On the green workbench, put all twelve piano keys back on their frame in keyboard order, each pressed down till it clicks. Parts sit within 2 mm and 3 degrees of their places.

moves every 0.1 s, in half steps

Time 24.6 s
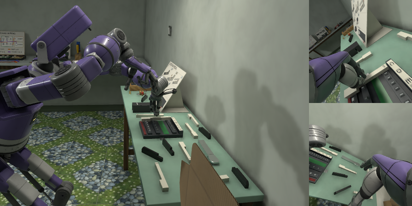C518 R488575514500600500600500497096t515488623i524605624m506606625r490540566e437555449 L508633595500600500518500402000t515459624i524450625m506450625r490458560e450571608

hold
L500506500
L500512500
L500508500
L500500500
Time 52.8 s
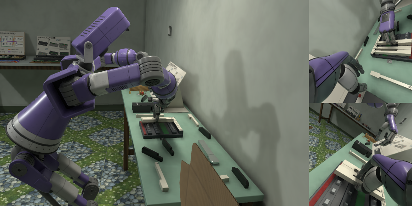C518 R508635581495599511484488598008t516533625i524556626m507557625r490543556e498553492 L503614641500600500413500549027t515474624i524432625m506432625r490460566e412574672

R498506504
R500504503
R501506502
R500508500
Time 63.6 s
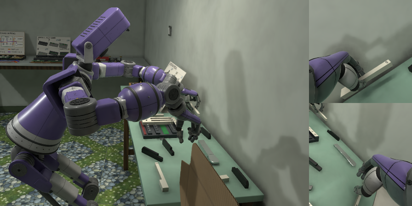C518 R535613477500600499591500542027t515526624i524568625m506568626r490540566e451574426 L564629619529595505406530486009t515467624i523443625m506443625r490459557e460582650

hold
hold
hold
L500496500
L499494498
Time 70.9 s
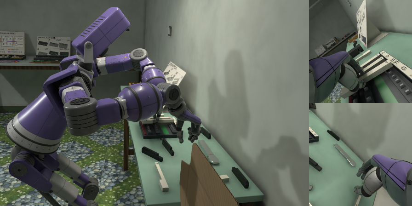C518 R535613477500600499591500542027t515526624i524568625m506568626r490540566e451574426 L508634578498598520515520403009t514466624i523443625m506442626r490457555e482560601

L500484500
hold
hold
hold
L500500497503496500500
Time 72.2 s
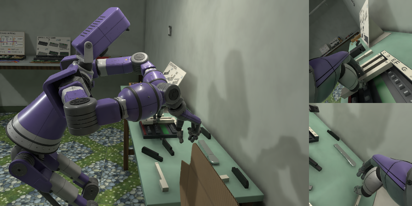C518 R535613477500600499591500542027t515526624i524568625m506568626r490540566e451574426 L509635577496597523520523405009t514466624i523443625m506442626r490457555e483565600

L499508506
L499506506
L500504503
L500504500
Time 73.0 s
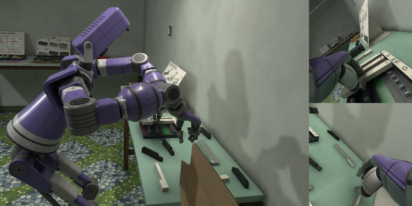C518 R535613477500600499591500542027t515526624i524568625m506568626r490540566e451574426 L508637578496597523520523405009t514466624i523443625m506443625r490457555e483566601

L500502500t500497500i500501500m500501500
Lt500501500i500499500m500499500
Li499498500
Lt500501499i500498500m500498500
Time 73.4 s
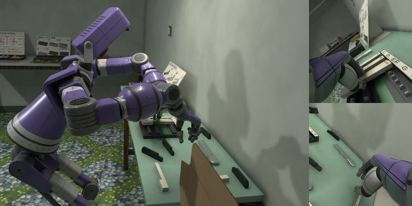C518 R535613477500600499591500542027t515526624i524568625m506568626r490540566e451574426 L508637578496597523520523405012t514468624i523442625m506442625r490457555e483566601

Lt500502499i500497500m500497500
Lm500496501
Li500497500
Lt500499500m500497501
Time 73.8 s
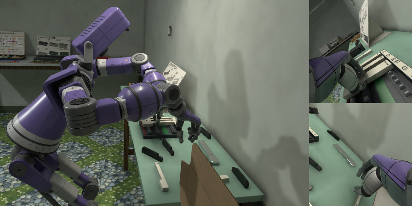C518 R535613477500600499591500542027t515526624i524568625m506568626r490540566e451574426 L508637578496597523520523405016t514470624i523439625m506440625r490457555e483566601

L500500500t501498501i500503500m501501501r500503511
L500492500t501496501i500505500m501504501e498488497
L500486500497500500500i500505500e496476498
L504488499489500499500t500495500i500505500m500506500e493470508
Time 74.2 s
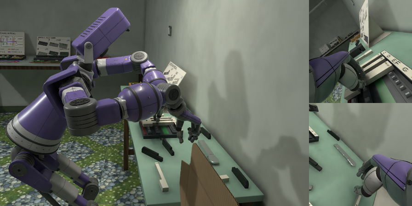C518 R535613477500600499591500542027t515526624i524568625m506568626r490540566e451574426 L508635578496597522520522405010t515467624i523443626m507442626r490460566e482563601

L510490500478502497500t500495500i500505500m500506499e490464526
L511496501472504496500t500495500i500506500m500506499e489466531
L510498503472502496500t500495500e490476536
L506502501480502497500t500495500e492488529
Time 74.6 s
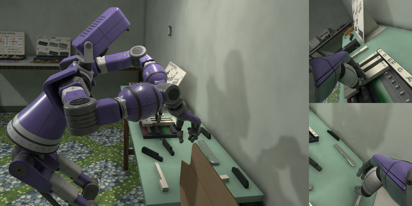C518 R535613477500600499591500542027t515526624i524568625m506568626r490540566e451574426 L511634578499600502519503402000t515461625i524449626m507449625r490460566e480557607

L504504499t500499499i500502499
L503508500497500500500t501494498i499503499m499503499r500500499
L501512502t501490496i499505498m499505498r500500497
L501516502t501488496i499505498m499506497
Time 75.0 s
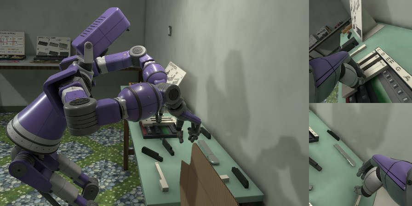C518 R535613477500600499591500542027t515526624i524568625m506568626r490540566e451574426 L511636578500600500519500402000t515459624i523451625m506450625r490460564e480557608

L500520500t500496499i500501499m500502499r500500497
L499524498t501497499m500501500r500500497
L500528497r500500497
L500528497r500499498
L499528496i500500501
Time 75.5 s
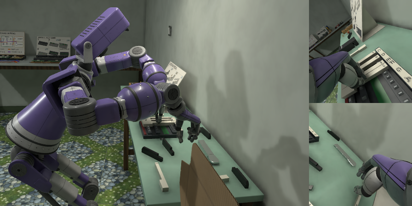C518 R535613477500600499591500542027t515526624i524568625m506568626r490540566e451574426 L511636578501600501519501402000t515460624i523452624m506452624r490460560e480558608

hold
Lt501495499
L499526496
L499514496t500500499i501493501m500495501r500500502
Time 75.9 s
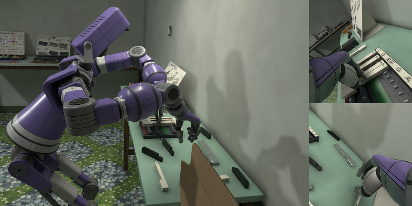C518 R535613477500600499591500542027t515526624i524568625m506568626r490540566e451574426 L511636578501600501519501402000t514461624i523453624m506452624r490459560e480557608

L499496496t500508500i502486502m501487502r500501504
L499470498t500513500i501481501m500484501r500501505
L500446503m500486500
L497452512497500500500t501507500r500500502
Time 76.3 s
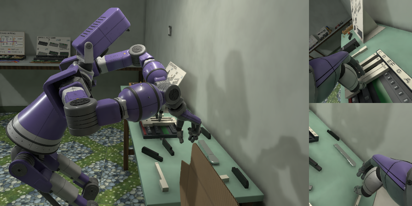C518 R535613477500600499591500542027t515526624i524568625m506568626r490540566e451574426 L511630578500600500519500402020t514471624i524436626m506436625r490460565e479554610

L495476529
L489492561494502499500e476482564
L485498592492502499500e462484592
L479500617489502499500e447488611
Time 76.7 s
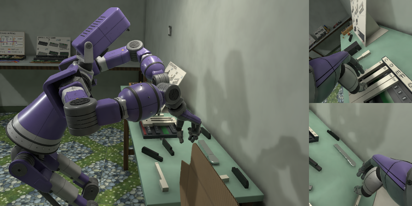C518 R535613477500600500591500542027t515526624i524568625m506568626r490540566e451574426 L509627590501600496517496402026t515473624i524433626m506433625r490460566e474551622

L476502630489502499500e432494621
L476500630489502499500e421500617
L476502627489502499500e417508605
L480508601492502499500e429520582
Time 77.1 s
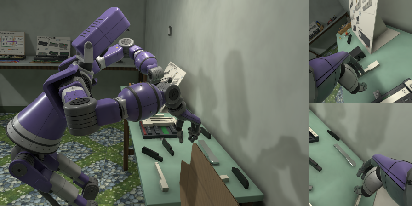C518 R535613477500600500591500542027t515526624i524568625m506568626r490540566e451574426 L504627616502599487516487402026t515473624i524433626m506433625r490460566e458551646

L485518575494502499500e448538563
L492536542
L497548520
L501542504
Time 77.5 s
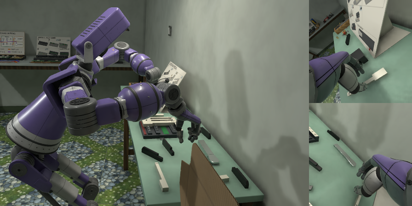C518 R535613477500600499591500542027t515526624i524568625m506568626r490540566e451574426 L502634627502599484515484402026t515473624i524433626m506433625r490460566e451558655

L502530499
L499516498
hold
L500500500
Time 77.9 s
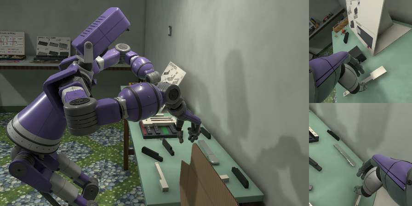C518 R535613477500600499591500542027t515526624i524568625m506568626r490540566e451574426 L502638627502599484515484402026t515473624i524433626m506433625r490460566e452560655

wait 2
L502508499
L503516500
L503524500
L502528499497500500500
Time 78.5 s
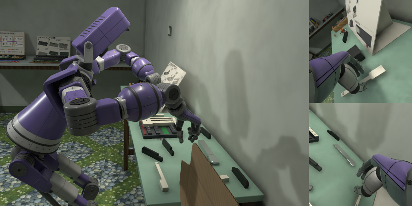C518 R535613477500600499591500542027t515526624i524568625m506568626r490540566e451574426 L502641627502599484515484402026t515473624i524433626m506433625r490460566e453561655

L500528500
L500524500500500500500
L500516500
L500510500
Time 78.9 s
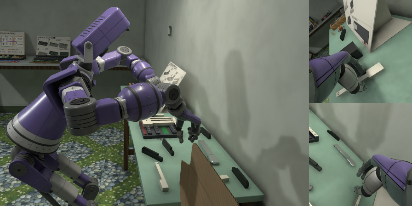C518 R535613477500600499591500542027t515526624i524568625m506568626r490540566e451574426 L502646627502599484515484402026t515473624i524433626m506433625r490460566e454564654

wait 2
L500500500
hold
Lt500497500i500504499m500502500
Lt500495500i500507499m500504500
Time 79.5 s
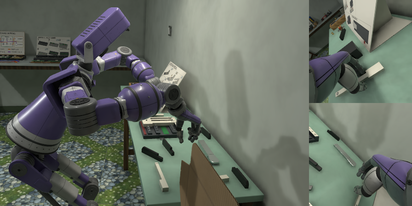C518 R535613477500600499591500542027t515526624i524568625m506568626r490540566e451574426 L502646627502599484515484402023t515472624i524435625m506434625r490460566e454564654

Lt500495500m500504500
Lt500496500i500504500m500505500
Lt500496500i500504500m500505500
Lt500496500m500505500
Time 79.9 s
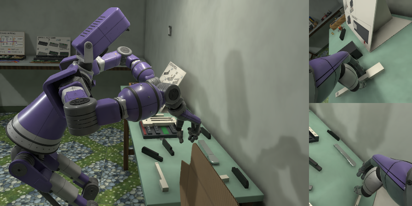C518 R535613477500600499591500542027t515526624i524568625m506568626r490540566e451574426 L502646627502599484515484402012t515467624i524441625m506440625r490460566e454564654

Lt500496500i499504500m500505500
Lt500501500i499499500m500505500
Lt500498499i499501499m500501499
Lt500493498i500502499m500501499r500500499
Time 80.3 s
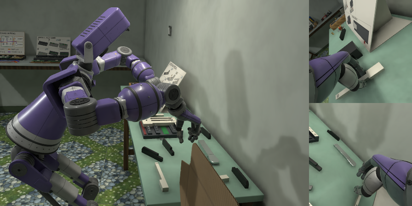C518 R535613477500600499591500542027t515526624i524568625m506568626r490540566e451574426 L502646627502599484515484402010t515467624i523442625m506443625r490460566e454564654

Lt501487496i499505499m500502498r500500497
Lm500504498
L500498500m500505498r500500497
L500490500i499506498r500500497
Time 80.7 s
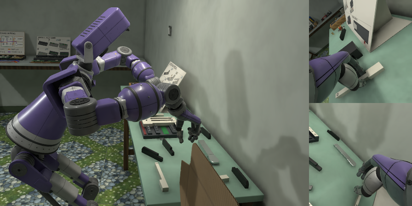C518 R535613477500600499591500542027t515526624i524568625m506568626r490540566e451574426 L502646627502599484515484402008t516464624i523442625m507442625r490460562e454564655

L500480500
L500460500r500500497
L500444500
L500436500r500499497
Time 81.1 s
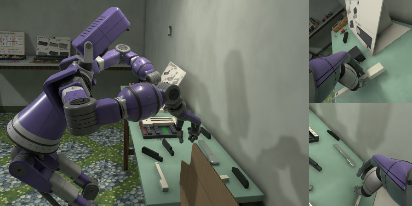C518 R535613477500600499591500542027t515526624i524568625m506568626r490540566e451574426 L502637627502599484515484402007t516464624i523442625m507442625r490460559e452561655

L500440500
L500452500
L500470500r500499499
L500486500
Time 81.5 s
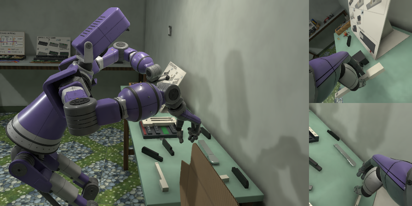C518 R535613477500600499591500542027t515526624i524568625m506568626r490540566e451574426 L502628627502599484515484402007t516464624i523442625m507442625r490458557e449557656

hold
Lr500499499
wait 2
L500496500
L500494497500502500500
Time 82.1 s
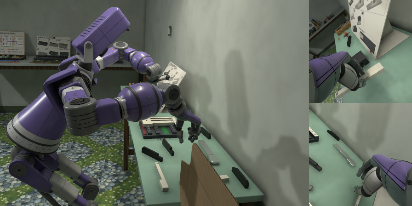C518 R535613477500600499591500542027t515526624i524568625m506568626r490540566e451574426 L502627627502599484515484402007t516464624i523442625m507442625r490457556e449557656

L501494492500512500500
L502496483502526499500
L505498471502546499500
L507500460503562500500e500490497
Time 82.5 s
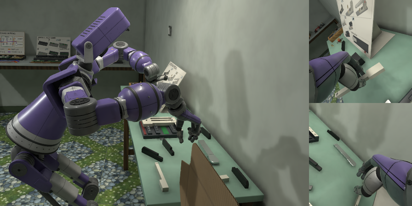C518 R535613477500600499591500542027t515526624i524568625m506568626r490540566e451574426 L503627622499599485490485402007t516464624i523442625m507442625r490457556e449556656

L506500452504574499500e501488494
L507500450503580498500e494494502
L507500450502580496500e490502507
L507500450502580496500e489500509
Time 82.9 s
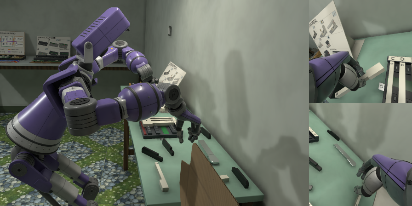C518 R535613477500600499591500542027t515526624i524568625m506568626r490540566e451574426 L504627612493599490438488423007t516464624i523442625m507442625r490457556e449555656

L505500448502580496500t501491498e489500509
L505500448500580497500e489504509
L505500448500578497500e489508511
L507500450499580496500e489508509
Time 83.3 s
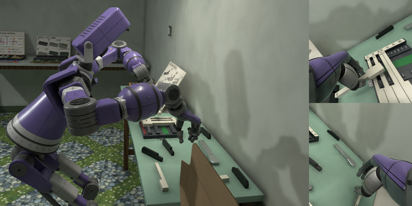C518 R535613477500600499591500542027t515526624i524568625m506568626r490540566e451574426 L505627602491599496407490463008t516464624i523442625m507442625r490457556e447555657

L507500450499580496500
L505500451498580497500
L504500449498580497500
L505500451498580497500e503504500
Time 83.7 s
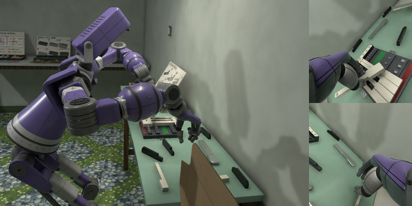C518 R535613477500600499591500542027t515526624i524568625m506568626r490540566e451574426 L506627590493600502404493528008t516464624i523442625m507442625r490457556e446557658

L507498450496580498500e514498489
L507498450496580498500
L507500447496582498500
L507502450494580499500
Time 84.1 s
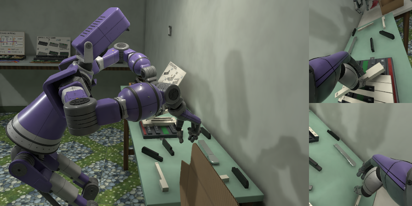C518 R535613477500600499591500542027t515526624i524568625m506568626r490540566e451574426 L508627580496600503437495577008t516464624i523442625m507442625r490457556e451558655

L506500452494576499500
L506502455494570499500
L503514465494556499500
L502526476497540500500
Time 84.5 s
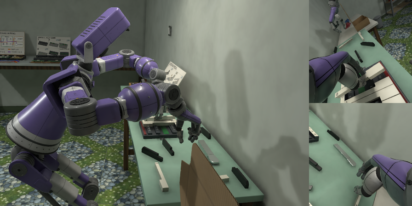C518 R535613477500600499591500542027t515526624i524568625m506568626r490540566e451574426 L509629571497600501477498597008t516464624i523442625m507442625r490457556e459567650

L501530489500520500500e516518488
L502524496500506500500e506508495
L501512502e502504499
hold
